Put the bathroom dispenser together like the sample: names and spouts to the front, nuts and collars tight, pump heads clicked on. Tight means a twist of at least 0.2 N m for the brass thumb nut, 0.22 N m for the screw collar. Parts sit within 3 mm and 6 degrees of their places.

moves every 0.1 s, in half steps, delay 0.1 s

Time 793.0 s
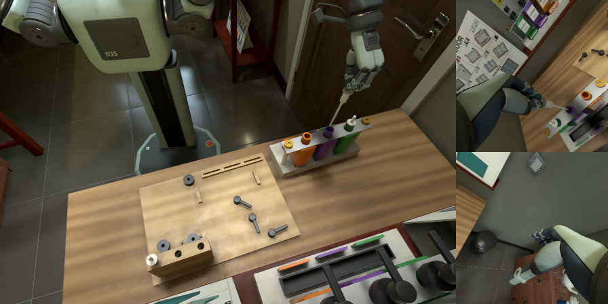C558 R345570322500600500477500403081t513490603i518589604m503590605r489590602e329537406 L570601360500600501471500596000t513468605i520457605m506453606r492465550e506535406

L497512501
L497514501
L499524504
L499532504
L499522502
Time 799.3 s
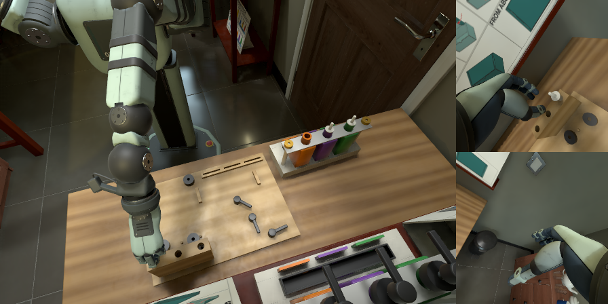C558 R345570322500600500477500403081t513490603i518589604m503590605r489590602e329537406 L457631276500600500487500599023t513479605i520443605m505443605r492466555e459559370

L485510490
L496508499
hold
hold
hold
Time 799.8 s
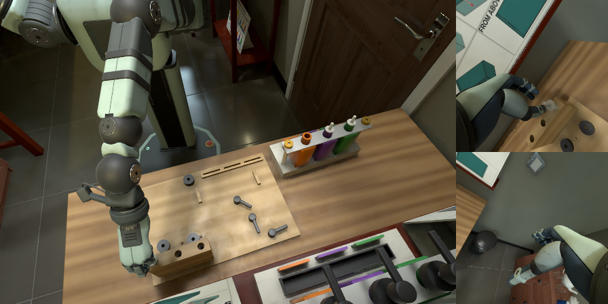C558 R345570323500600500477500403081t513490603i518589604m503590605r489590602e329537406 L454633275501600500487500599023t513479605i520443605m505443605r492466555e458562369

hold
hold
L506500502
L507500505
L505500504
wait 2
L503512503t500497500i500503500m500503500
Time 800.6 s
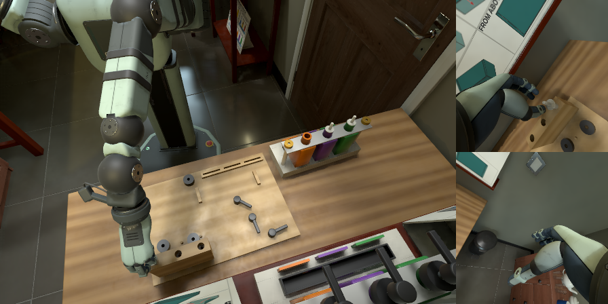C558 R345570322500600500477500403081t513490603i518589604m503590605r489590602e329537406 L455633275501600500487500599023t513479605i520443605m505443605r492466555e458562369

L504526506t500494499i500502500m500501500
L504534506t500498500i500501500
L503532503498500499500t500496500i500503500m500503500
L501524503t500496500i500505500m500504500
L500514504i500505500m500504500e509510493
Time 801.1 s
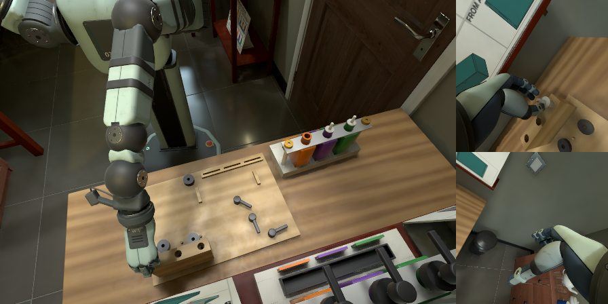C558 R345570322500600500477500403081t513490603i518589604m503590605r489590602e329537406 L455639275501600500487500599017t513475604i520445605m505445605r492466555e458565367

Lt500495500i500505500m500504500
Li500504500m500504500
Lt500498499i500502499m500501499
Lt500495498i499504499m500503499r500500498
Lt500498500i500503500m500502500r500500501
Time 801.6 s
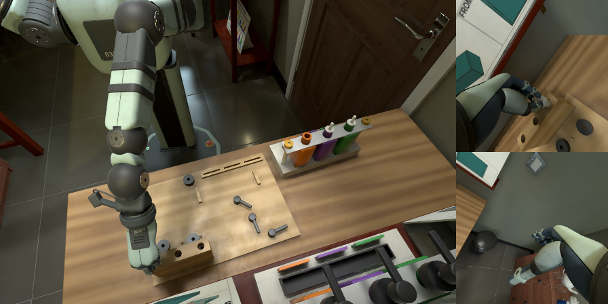C558 R345570322500600500477500403081t513490603i518589604m503590605r489590602e329537406 L455641275501600499487501599004t513468604i520453605m505451604r492466555e459565367

Lt500500501i500504501m500503501r500500501
Lt500501500i500499500m500499500r500500501
Lt501495498i499501499m500501499r500500498
Lt500496498i500500498m500500499
Lt500496499i500502499m500502500r500500497
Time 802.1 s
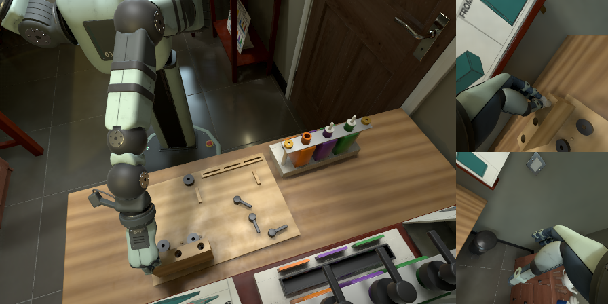C558 R345570322500600500477500403081t513490603i518589604m503590605r489590602e329537406 L455641275501600499487501599002t513467604i519454605m505452605r492466555e459565367

hold
Lm500503499r500500498
Lm500502499r500499498
hold
L501496503
L501478503
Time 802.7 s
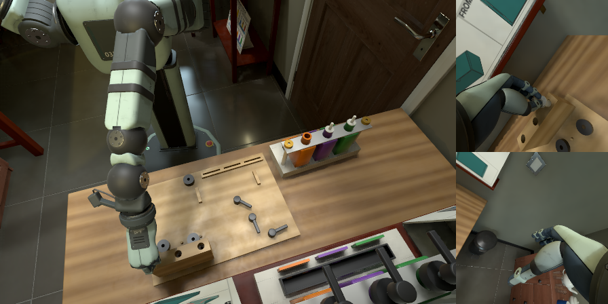C558 R345570322500600500477500403081t513490603i518589604m503590605r489590602e329537406 L455641275501600499487501599001t513467604i520455605m505453605r492465551e459565367

L502456501
L503428503
L503406503
L503390503
L503386503
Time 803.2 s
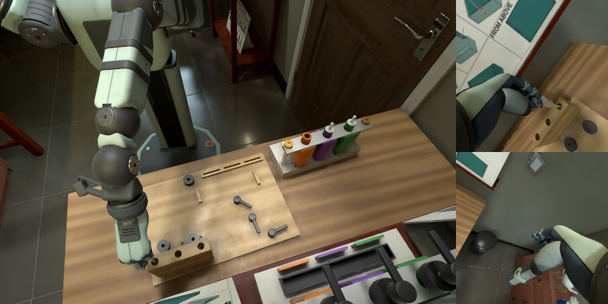C558 R345570323500600500477500403081t513490603i518589604m503590605r489590602e329537406 L455622275501600499487501599001t513467604i520455605m505453605r492465551e460557371

L508384507
L518394515
L548428538
L577468562
L593490576
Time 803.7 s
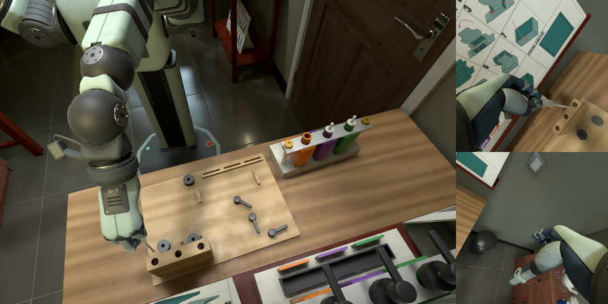C558 R344570322500600500477500403081t513490603i518589604m503590605r489590602e329537406 L464601282501600499487501599001t513467604i520455605m505453605r492465551e465545380

L594494579
L593496576
L592498574
L593498575502500501500
L593496576
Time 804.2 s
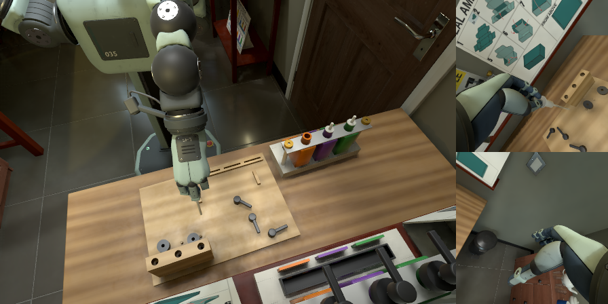C558 R345570323500600500477500403081t513490603i518589604m503590605r489590602e329537406 L485600299501600499487501599001t513467604i520455605m505453605r492465551e473534393

L593496576
L593496576
L591498576
L591498576e537490542
L592498574
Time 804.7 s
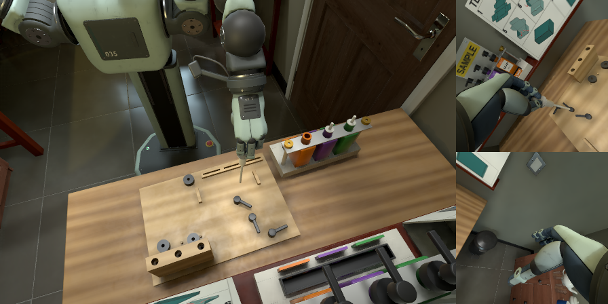C558 R345570323500600500477500403081t513490603i518589604m503590605r489590602e329537406 L512600321501600499487501599001t513467604i520455605m505453605r492465551e487528409

L590496573e529494535
L591496576e517496522
L591496576e511500511
L591496576e518504505
L590496573e528506506
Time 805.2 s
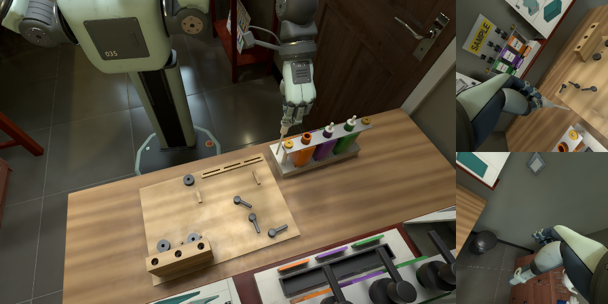C558 R345570323500600500477500403081t513490603i518589604m503590605r489590602e329537406 L533600338501600500487500599001t513467604i520455605m505453605r492465551e491527415

L583498568e531508503
L573500562e527510496
L555502547e522510487
L535502531e515510482
L519504518e508508484
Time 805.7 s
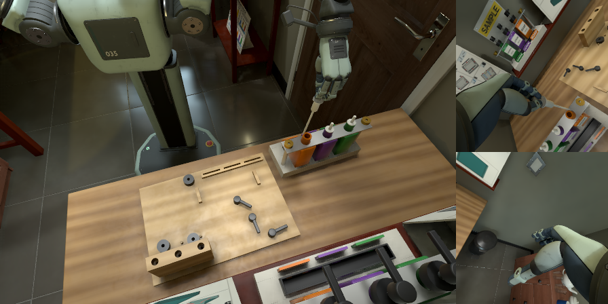C558 R345570323500600500477500403081t513490603i518589604m503590605r489590602e329537406 L553600353500600500487500599001t513467604i520455605m505453605r492465551e498529414

L509504510e504506484
L502504505e501504485
L500504504e499504485
hold
L499500502
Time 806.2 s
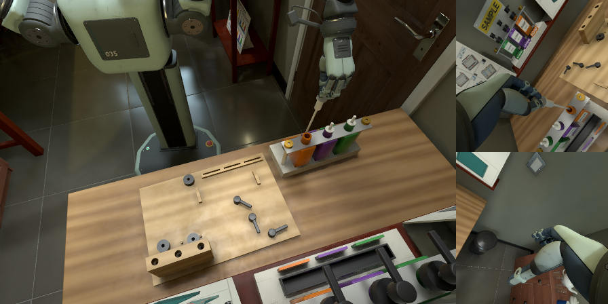C558 R345570322500600500477500403081t513490603i518589604m503590605r489590602e329537406 L554601355501600500487500599001t513467604i520455605m505453605r492465551e498530412

hold
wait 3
L497498501
hold
L497498503
hold
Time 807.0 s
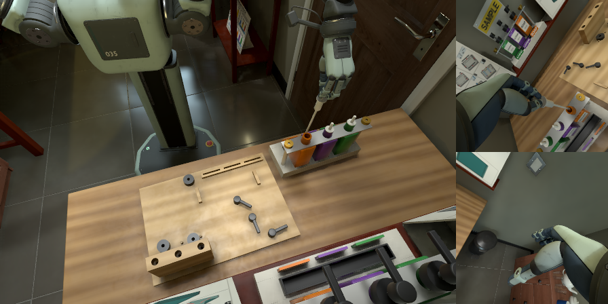C558 R345570323500600500477500403081t513490603i518589604m503590605r489590602e329537406 L554601354501600500487500599001t513467604i520455605m505453605r492465551e498530411

hold
hold
L502502501
L504506500e504506484
L504508500e504508478
L504508501e503508480
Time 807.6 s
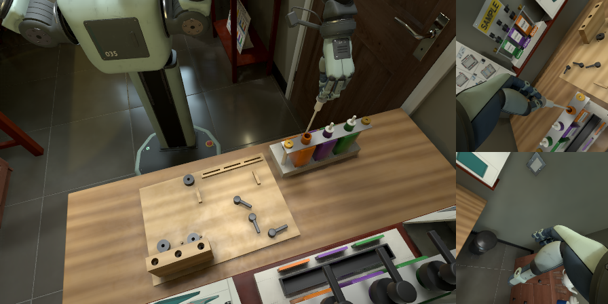C558 R345570323500600500477500403081t513490603i518589604m503590605r489590602e329537406 L554602354501600500487500599001t513467604i520455605m505453605r492465551e498531409

L501508503e502508484
L501512503e501508481
L499522504e502512473
L497532503e504512474
L497524503
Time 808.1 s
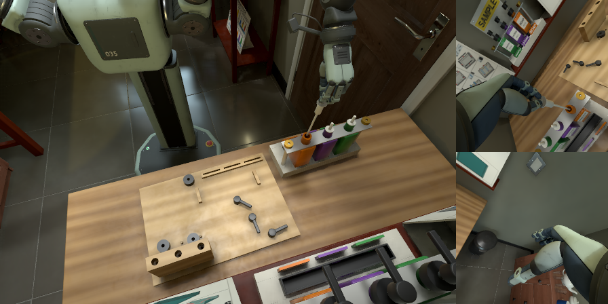C558 R345570323500600500477500403081t513490603i518589604m503590605r489590602e329537406 L555606354501600500487500599001t513467604i520455605m505453605r492465551e499533404

L499508502
hold
hold
L499516504
L497536503498500499500
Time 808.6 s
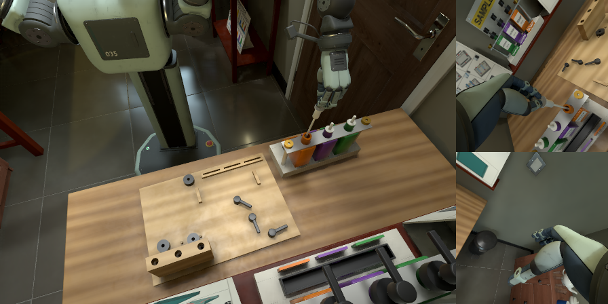C558 R345570323500600500477500403081t513490603i518589604m503590605r489590602e329537406 L555609354501600500487500599001t513467604i520455605m505453605r492465551e499533403

L497556503497500497500
L496564505
L496568505498500495500
L496564505
L499552504
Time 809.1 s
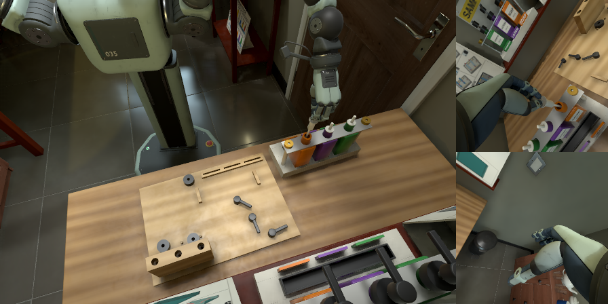C558 R345570322500600500477500403081t513490603i518589604m503590605r489590602e329537406 L554624354504600498487502599001t513467604i520455605m505453605r492465551e503538397

L499540504
L499534502
L497532501
L499528504
L499524504t501497499i500501500m500502499
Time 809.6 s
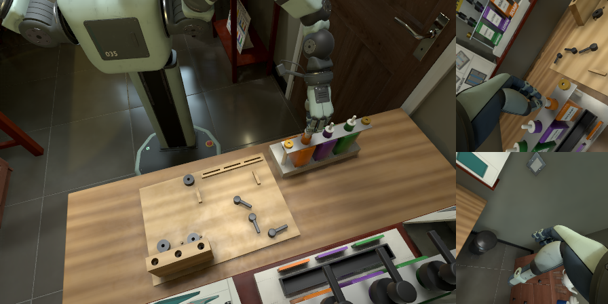C558 R345570323500600500477500403081t513490603i518589604m503590605r489590602e329537406 L554635355504600498487502599001t513467604i520455605m505453605r492465551e507542394

L499516502t500499500m500501500
L499508502t500501500i500499500m500499500
hold
Lt500501500m500499500
Lt500501500i500498500m500498500
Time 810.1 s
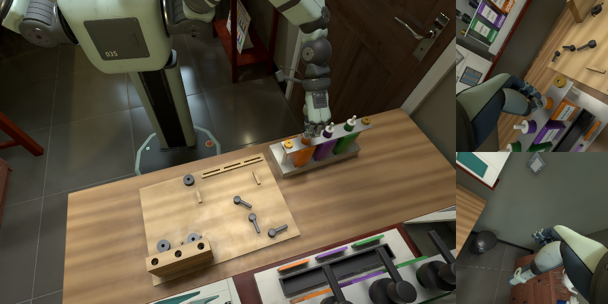C558 R345570323500600500477500403081t513490603i518589604m503590605r489590602e329537406 L554638355504600498487502599003t513468604i520453605m505452605r492465551e508543394

Lt500503500i500496500m500496500
Lt500506500i500493500m500494500r500500501
Lm500496500r500501503
Lt500504500r500501504
L497496501
L497480501t500502500r500500502
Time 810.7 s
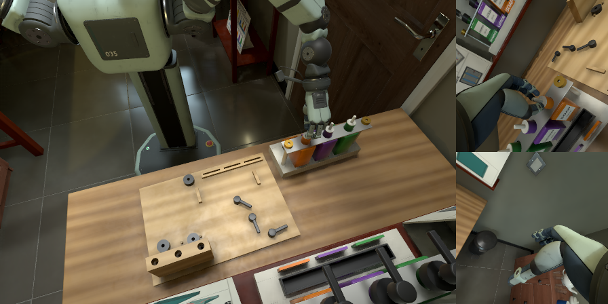C558 R345570322500600500477500403081t513490603i518589604m503590605r489590602e329537406 L554638355504600498487502599015t513474604i520446605m505446605r492466554e508543394

L495464502t500503500i500498500m500498500
L475460499500502500500t500506500i500495500m500495500
L451470494500504500500t500509500i500491500m500492500
L425500488500504500500t500511500i500489500m500490500
L410528484500506500500t500511500i500489500m500489500e448500467
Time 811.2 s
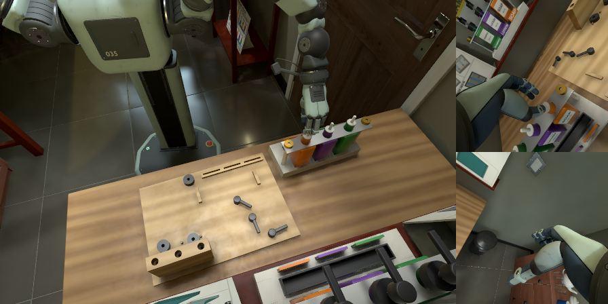C558 R345570323500600500477500403081t513490603i518589604m503590605r489590602e329537406 L547631354504600498489503599029t513481604i520440605m505440605r492466555e499538394

L404542482501506503500t500508500i500492500m500492500
L401544484501506503500
L402544486
L403544486500506500500
L403542484
